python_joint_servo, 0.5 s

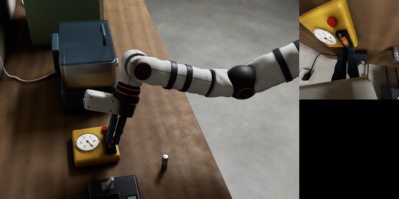R joints 47 11 59 32 -88 -95, 603 -221 61, 32 39 -87, -94 2 -34, 8. Torso joints 858. Camera 667 369 718, -19 -73 -66, -98 21 5
arm.servo_j([0.816, 0.191, 1.028, 0.564, -1.542, -1.663])
arm.gripper.move(0.008)
torso.move(0.858)

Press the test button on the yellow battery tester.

arm.servo_j([0.933, 0.224, 0.852, 0.438, -1.450, -1.403])
arm.gripper.move(0.000)
